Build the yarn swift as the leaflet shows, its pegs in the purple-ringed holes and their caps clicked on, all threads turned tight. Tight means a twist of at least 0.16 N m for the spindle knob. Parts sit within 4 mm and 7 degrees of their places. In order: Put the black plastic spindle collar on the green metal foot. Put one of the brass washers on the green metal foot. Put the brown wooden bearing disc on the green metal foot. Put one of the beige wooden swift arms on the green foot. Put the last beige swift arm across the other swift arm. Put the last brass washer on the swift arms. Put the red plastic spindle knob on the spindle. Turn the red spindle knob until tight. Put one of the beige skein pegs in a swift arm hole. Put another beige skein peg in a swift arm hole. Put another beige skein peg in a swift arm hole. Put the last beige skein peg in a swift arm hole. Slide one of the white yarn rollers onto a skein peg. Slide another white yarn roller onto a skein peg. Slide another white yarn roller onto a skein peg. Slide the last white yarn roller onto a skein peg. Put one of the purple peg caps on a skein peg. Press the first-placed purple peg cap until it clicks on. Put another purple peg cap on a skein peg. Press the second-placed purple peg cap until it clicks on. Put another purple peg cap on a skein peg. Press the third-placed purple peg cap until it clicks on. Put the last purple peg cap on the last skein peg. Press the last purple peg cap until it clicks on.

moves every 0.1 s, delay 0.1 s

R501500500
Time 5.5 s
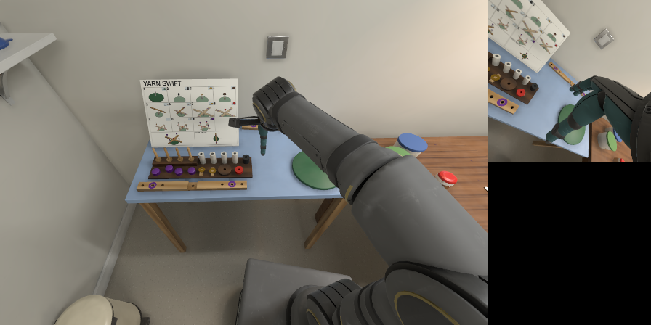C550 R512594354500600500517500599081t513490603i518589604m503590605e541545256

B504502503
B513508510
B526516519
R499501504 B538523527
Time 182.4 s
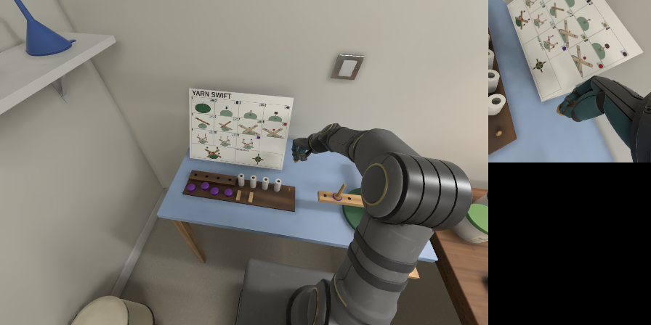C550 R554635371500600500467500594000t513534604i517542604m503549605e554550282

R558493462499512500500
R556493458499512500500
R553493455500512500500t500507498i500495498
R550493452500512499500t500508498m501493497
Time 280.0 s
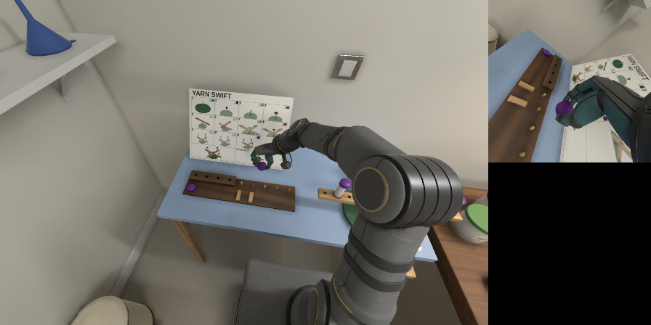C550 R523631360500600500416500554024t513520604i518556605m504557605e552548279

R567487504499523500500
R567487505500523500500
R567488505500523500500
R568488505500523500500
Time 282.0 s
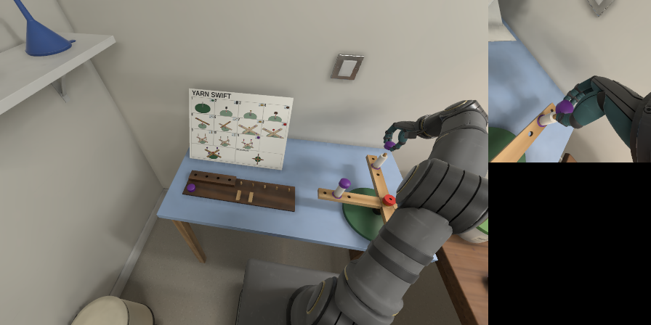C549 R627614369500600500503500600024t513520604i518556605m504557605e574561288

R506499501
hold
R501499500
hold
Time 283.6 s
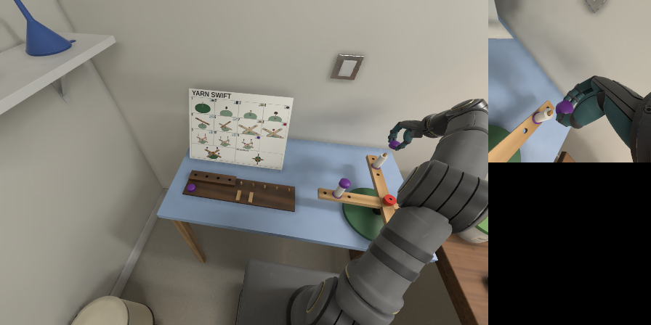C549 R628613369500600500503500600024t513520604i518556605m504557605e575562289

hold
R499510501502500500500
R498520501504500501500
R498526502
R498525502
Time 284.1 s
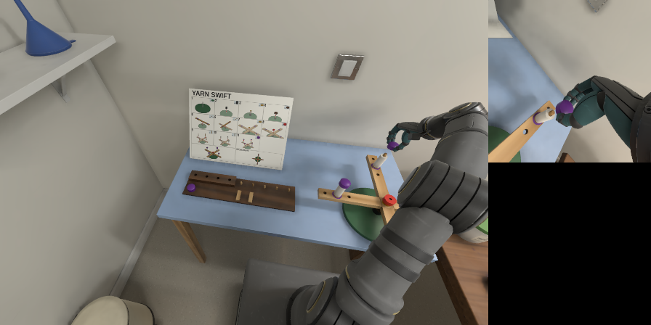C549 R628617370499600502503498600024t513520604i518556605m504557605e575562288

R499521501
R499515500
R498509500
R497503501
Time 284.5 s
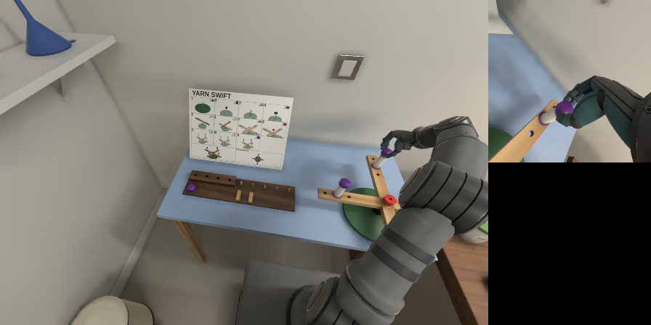C549 R628624370499600503503497600024t513520604i518556605m504557605e576563289

hold
hold
R500500500
hold
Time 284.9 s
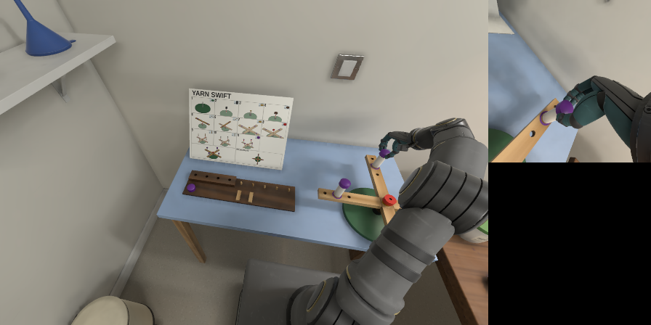C549 R627625370499600503503497600024t513520604i518556605m504557605e576562289

hold
Rt500507499i500496499m500497500
Rt499500500i500499500m500499500
Rt500499500i500501500m500501500
Rt500499500i500502500m500502500
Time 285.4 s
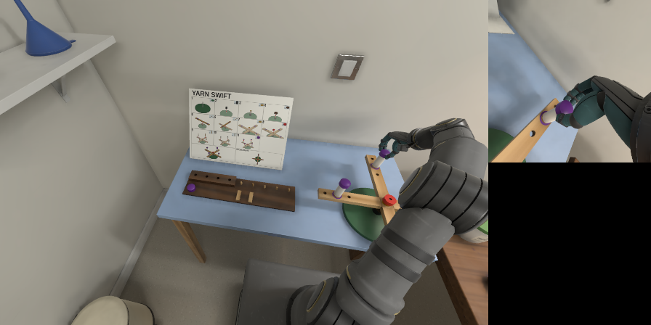C549 R627625370499600503503497600027t512518604i518557605m503558606e576562289

Rt500499500i500503500m500503500
Rt500498500i500503500m500503500
Rt500496500i500505500m500505500
Rm500504499
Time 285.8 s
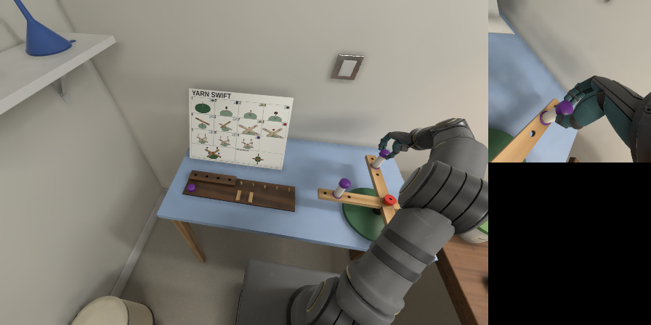C549 R627625370499600503503497600033t512516604i518561605m503562606e576562289

Rt501498500
hold
R500497500
R500494500
R500489500
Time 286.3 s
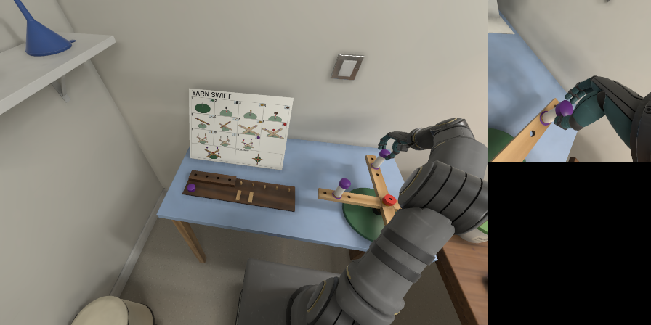C549 R627625370499600503503497600037t513514604i518564605m503564605e576562289

R500487500
R500487500
hold
R500496500
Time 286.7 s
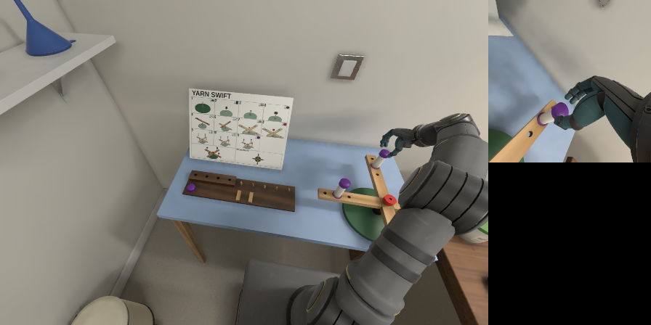C549 R627621370499600503503497600037t513514604i518564605m503564605e575562288

hold
R500499500
hold
hold
R499498500498500498500t500506500i500494500m500496500
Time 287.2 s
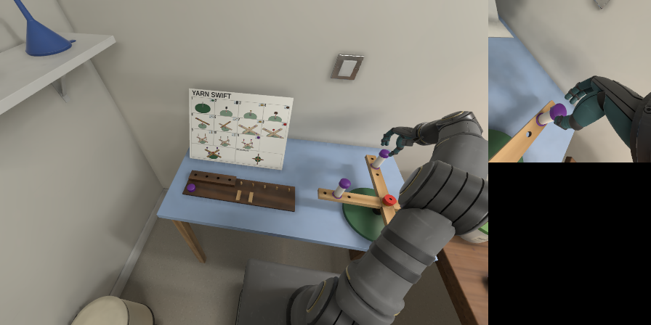C549 R627620370499600503503497600037t513514604i518564605m503564605e575562288

R499496500497500497500
R499495500497500497500i500494500m500496500
R500496500t500504500i500494500m500496500
Rt500504500i500494500m500496500
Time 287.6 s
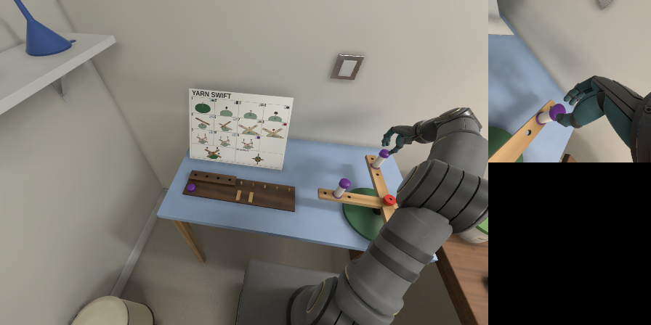C549 R627619370502600500503500600025t513520604i518557606m503560605e574561288

R500499500t500504500i500494500m500496500
R500500500t499504500i500494500m500496500
R500501500t499504500i500494500m500496500
R500502500t500504500m500496500
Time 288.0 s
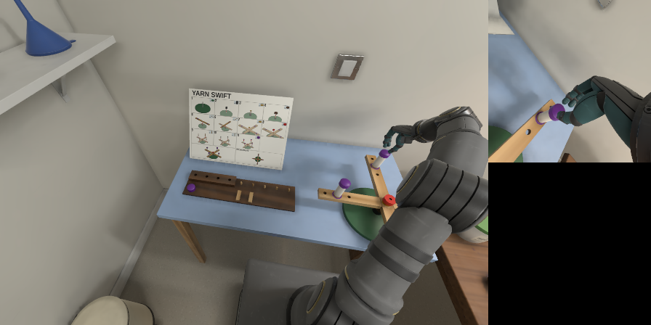C549 R627619370502600500503500600015t513525605i518549606m503555605e574561289

R500503500t500504500m500496500
R500504500t500505500m500496500
R500505500m500496500
R501507501499500500500t500501499i500499499m501500500
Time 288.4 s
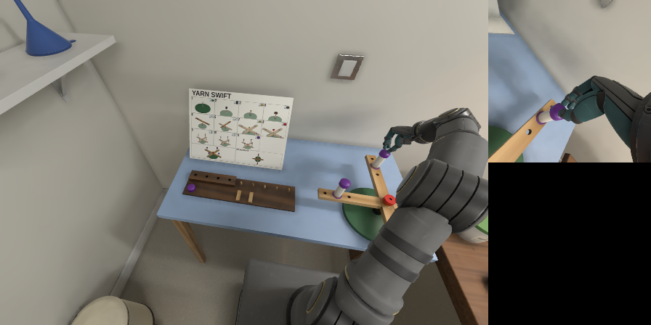C549 R627620370502600500503500600006t513530605i518547606m503550605e574561289

R501508502497500500500t501506498i500496498m500498499
R502509504496500501500t500501500i500499500m500499500
R502510505495500502500t500507498i500497499m500498499
R503510506495501503500t501511497i499494498m500497499
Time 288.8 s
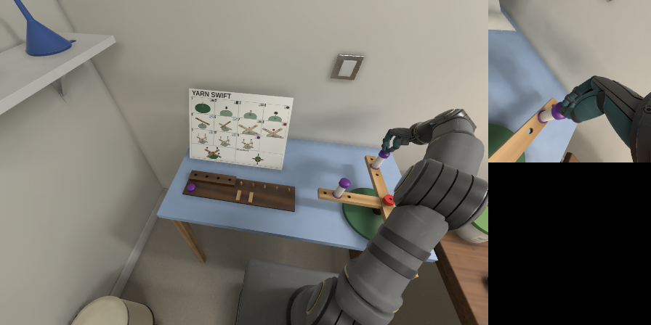C549 R627622371501600497503503600001t513533604i518545605m504549605e575563290

R502511505495500503500t501513494i499492496m500496498
R502512504496500502500t501511496
R502514503496500501500t500494502i500504501m500501502
R502517503m500501502
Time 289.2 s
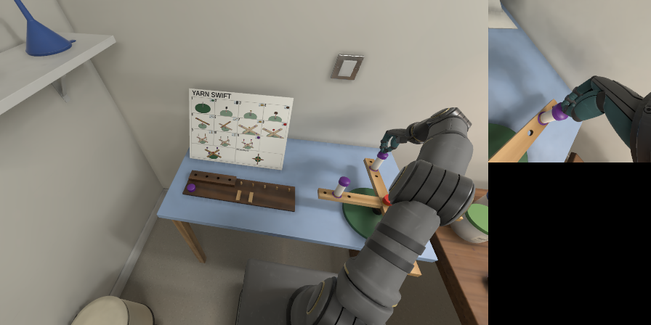C549 R628626372498600491503509600000t511538602i517543604m504546604e577568294

R501519503496500501500m500501502
R501519502t501494502
Rt502493503m500503502
R501501501500500500500t502492503i501503502
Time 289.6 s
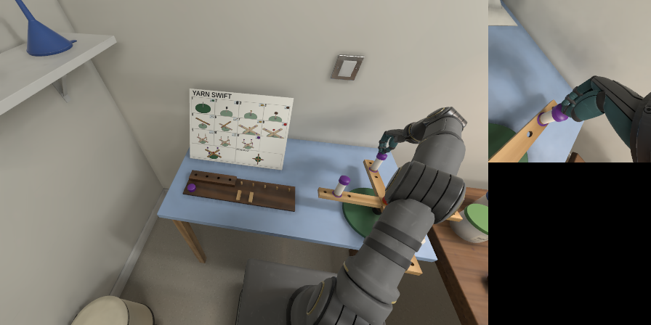C550 R623633374498599489501511599000t512537603i517545604m504544604e575576296

Rt502490503i501504502m499505502
Rt502489503i501501501m499505503
Ri500499499
Rt501490502m500504502
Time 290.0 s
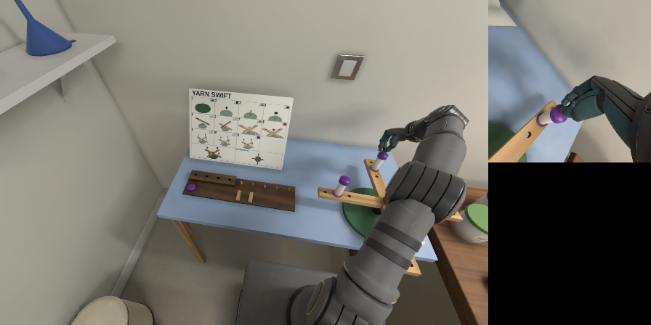C549 R628626374498599490503510599002t514533604i518548606m503547606e578571296

Rt500491502m500502500
Rm500499499
Rt499493502m500498499
R500499498501500500500
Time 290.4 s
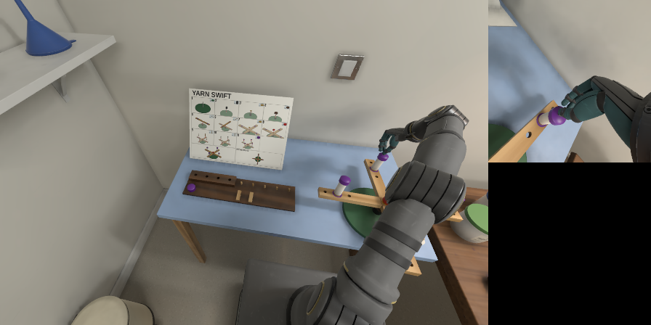C550 R628625372499599489502511599007t514529605i518547605m503548606e578569293

R499489494503500500500t499496501
R498480491506500500500t499498501
R498474488509500499500t499500500
R498476489509500499500t499504499
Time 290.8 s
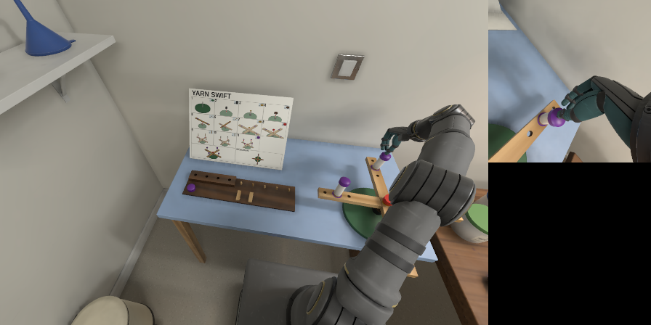C549 R627621371499600495503505600009t513526606i518547605m503548605e576565292

Rt500505498
R499494497t500505499
hold
hold
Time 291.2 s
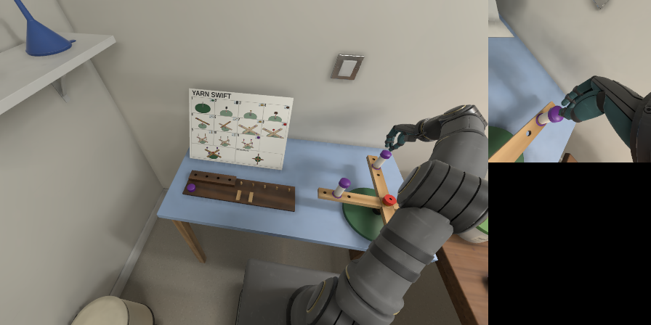C549 R627617370499600500503500600004t513531605i518547605m503548605e575562288

hold
hold
R489502500500499500500t500495500i500505501m500505500
R475505499500497500500t500489500i500511501m500510500
R457509497500494500500t500484500i500515500m500515500
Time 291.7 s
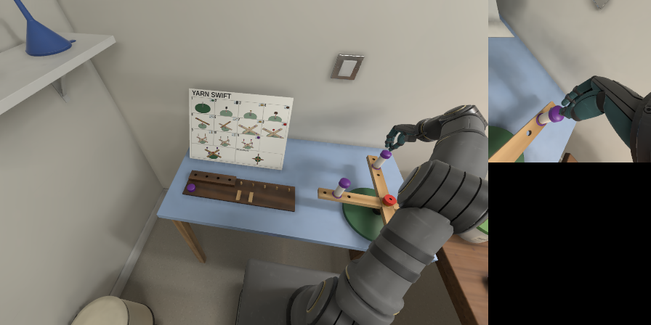C549 R627617370499600500503500600005t513531605i518548605m503548605e574561288

R445511496500492500500t500485500i500514500m500514500
R437513496500490500500
R434513495500489500500i500504500
R432514495500488500500
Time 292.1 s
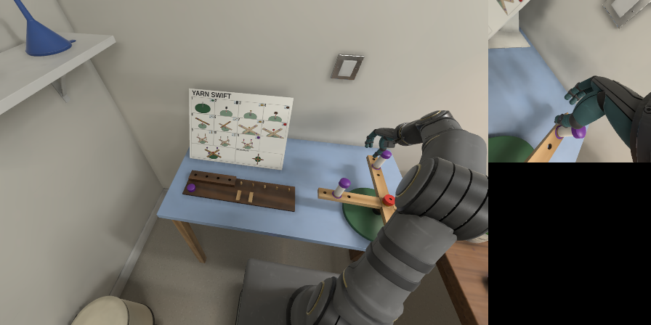C549 R607622369500600500493500600038t513514605i518565606m503565605e565553282

R433514495500487500500
R433514495499486500500
R433514495499485500500
R433513495499484500500
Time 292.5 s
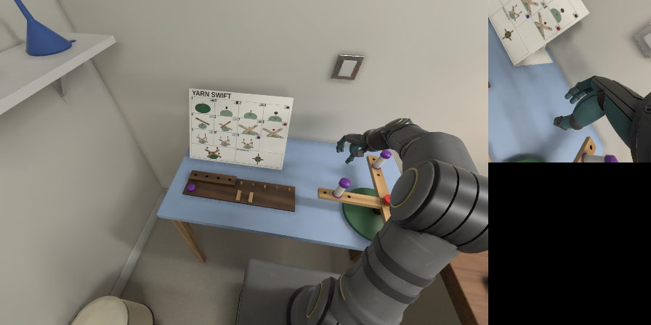C549 R586626367500600500479500598040t513513605i518565606m503566605e560550279

R433513496500484501500
R434513496500484501500
R433514495500483501500
R433514495500482500500
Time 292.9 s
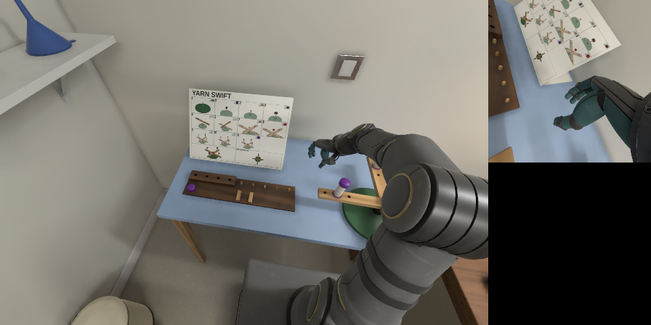C550 R563629363500600500461500592040t513513605i518565606m503566605e556546274

R434514495500482500500
R434514496500483500500
R434514496500483500500
R433514495500483501500
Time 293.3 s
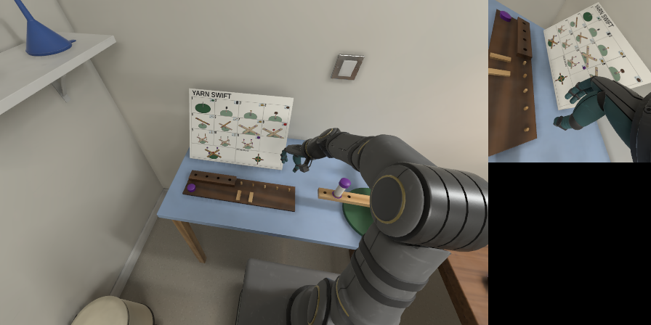C550 R537635361501600500440500580040t513513605i518565606m503566605e552547276

R433513495500483501500
R433513495500483501500
R434513496500484500500
R434514495500484500500
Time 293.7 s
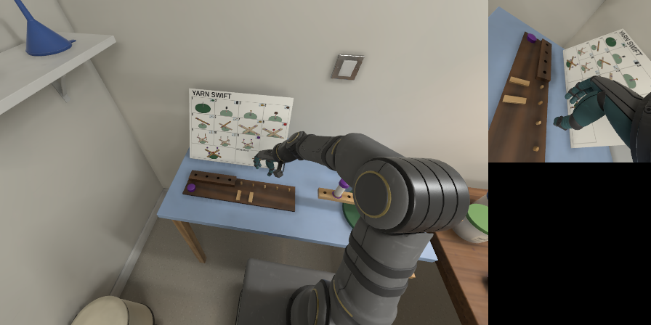C550 R513639359500600500425500566040t513513605i518565606m503566605e549549282

R433513495500485500500
R433514495500485500500
R434514495500486501500
R434514495500487501500
